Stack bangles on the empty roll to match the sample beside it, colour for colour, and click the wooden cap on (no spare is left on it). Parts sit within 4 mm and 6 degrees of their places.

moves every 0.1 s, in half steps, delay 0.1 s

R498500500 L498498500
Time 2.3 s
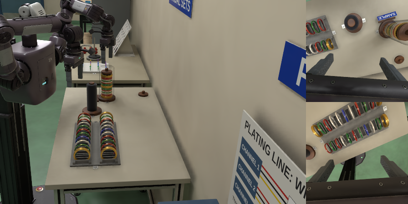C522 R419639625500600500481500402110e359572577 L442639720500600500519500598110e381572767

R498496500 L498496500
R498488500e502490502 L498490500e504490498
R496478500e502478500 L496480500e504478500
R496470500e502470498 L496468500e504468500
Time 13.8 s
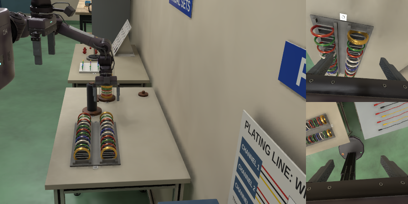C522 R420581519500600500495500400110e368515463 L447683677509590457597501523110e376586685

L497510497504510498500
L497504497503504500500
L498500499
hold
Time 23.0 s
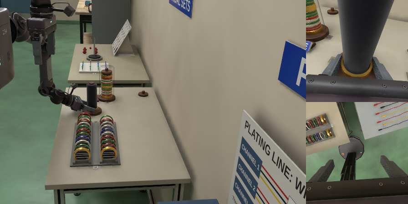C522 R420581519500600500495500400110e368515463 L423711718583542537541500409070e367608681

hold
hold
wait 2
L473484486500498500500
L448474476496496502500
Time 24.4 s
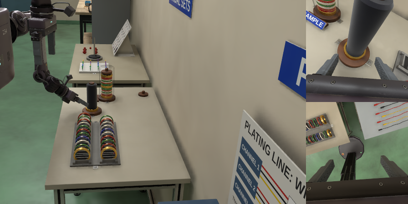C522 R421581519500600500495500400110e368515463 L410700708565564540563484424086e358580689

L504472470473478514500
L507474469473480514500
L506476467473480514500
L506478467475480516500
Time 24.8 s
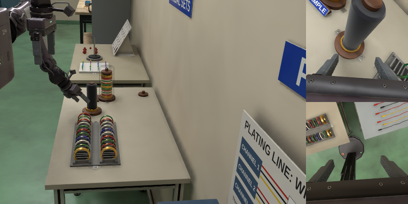C522 R420581519500600500495500400110e368515463 L412695701552578535576477439086e350568688

L505482465475480516500
L506484464473480514500
L507486462473480514500
L507490459475478516500
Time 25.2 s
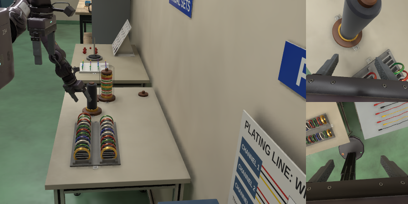C522 R420581519500600500495500400110e368515463 L414691694538589525587475457086e346564687

L507494459475478516500
L507496459476480514500
L508500458474480513500
L507504459473478514500
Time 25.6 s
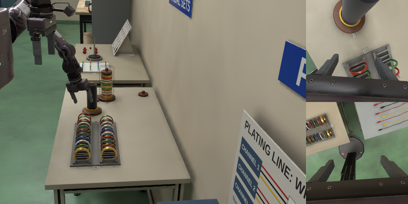C522 R420581519500600500495500400110e368515463 L416689685525596512595479476086e348567688

L506512461475478516500
L505522465475480516500
L504530473474480513500
L503534480474480513500
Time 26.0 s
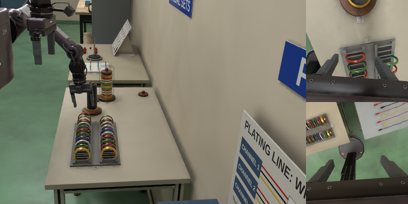C522 R420581519500600500495500400110e368515463 L417692677513599496599487496086e354572689

L498534486477482512500
L496532489481484511500
L498532490484488507500
L498532493488490506500
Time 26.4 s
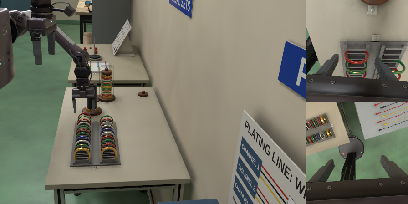C522 R420581519500600500495500400110e368515463 L418700674505598480599497512086e360579689

L498534496
L499532494
L499518494
L498504499500500500500
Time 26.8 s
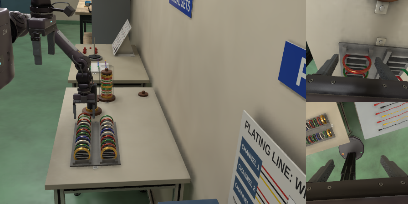C522 R420581519500600500495500400110e368515463 L418708673504597475599500516086e365584688

hold
hold
L497498497500500500476
hold
hold
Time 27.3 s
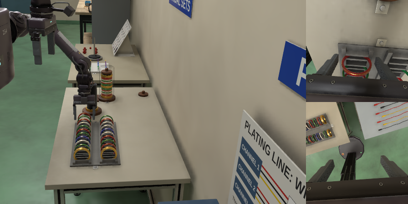C522 R420581519500600500495500400110e368515463 L418709673504597474599501516086e366584688

hold
hold
hold
L498494499
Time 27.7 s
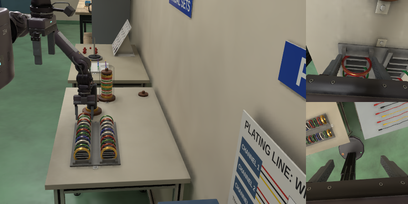C522 R420581519500600500495500400110e368515463 L418709673503597474599501516068e366584688

L498472499501500498492
L498448499504502498500
L498444499512508494500
L500448500520514488500
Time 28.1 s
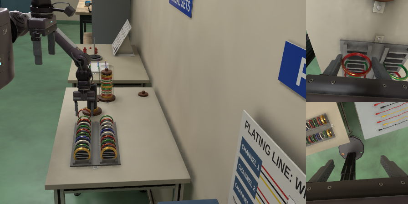C522 R420581519500600500495500400110e368515463 L418702673505597477599499515068e363581688

L498450499525518484500
L500450500528520484500
L500450500530520485500
L501448498528520487500
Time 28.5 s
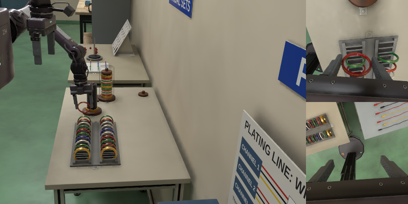C522 R420581519500600500495500400110e368515463 L418691673514599495599486500068e355573689

L501448498527520486500
L500450500528520484500
L499448502528518484500e467478494
L500448503528518484500
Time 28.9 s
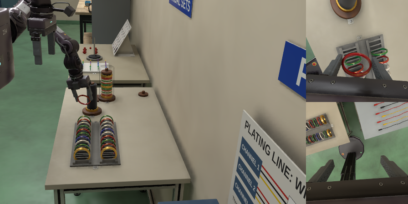C522 R420581519500600500495500400110e368515463 L419680674525596513596478481068e348566688

L500452510528520484500
L501454518528520484500
L502460527528520484500
L502468535528520484500
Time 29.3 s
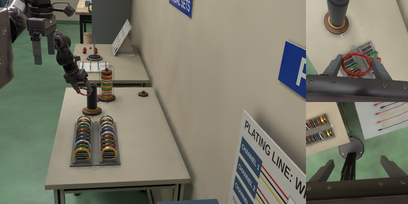C522 R420581519500600500495500400110e368515463 L420669677539587529588473461068e340560686

L501478540528520484500
L501484544528520484500
L501490547528518484500
L504492547528518484500
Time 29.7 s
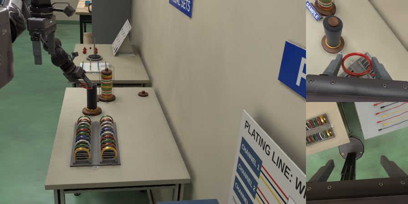C522 R420581519500600500495500400110e368515463 L420665687554575539578474443068e337554683

L502494545528520484500
L502496545528520484500
L502498545529520483500
L502498545529520483500e526540516
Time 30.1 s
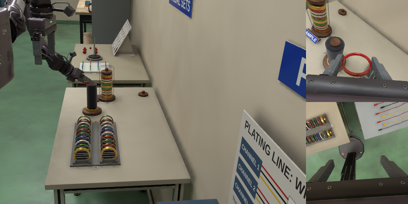C522 R420581519500600500495500400110e368515463 L421665697567559544566479427068e341555684

L502498545529520483500
L501500544528518484500
L500504541527516486500
L501504537524516486500
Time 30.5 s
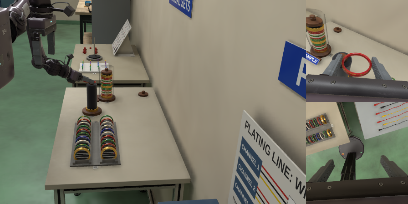C522 R420581519500600500495500400110e368515463 L422665708580541544552490415068e347564687

L500502528520514488500
L498504524518512491500
L498504524513508493500
L501504524507504495500
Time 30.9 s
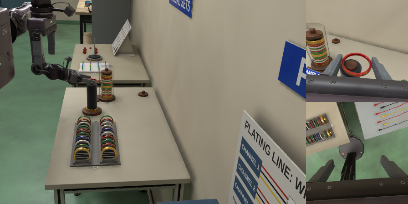C522 R420581519500600500495500400110e368515463 L422667715587528540542499409068e353573689

L499502514
hold
hold
hold
L498508499
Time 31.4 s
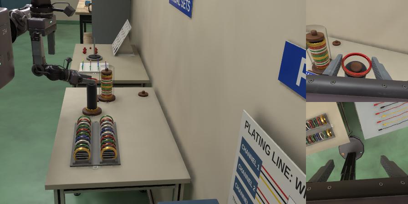C522 R420581519500600500495500400110e368515463 L422667717588526540541500409068e355576689

L498520499502500501500
L498532499
L498542499
L498558499
